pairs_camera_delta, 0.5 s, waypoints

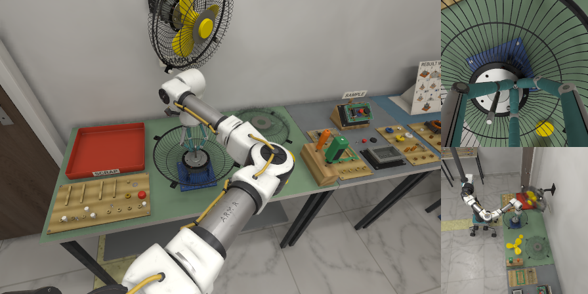R -111 6 918, -6 69 72, 60 -55 58, 5, tips 0 -8 199, 9 6 199, -8 4 199. Base. Camera 1601, 6 -69 -72

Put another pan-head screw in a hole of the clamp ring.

position x=-1 y=+3 z=+3 grip=-5 thumb thumb_x=+0 thumb_y=+3 thumb_z=-1 index index_x=-5 index_y=-4 index_z=-2 middle middle_x=+6 middle_y=-2 middle_z=-2 | base forward=+0 left=+0 turn_left=+0.0
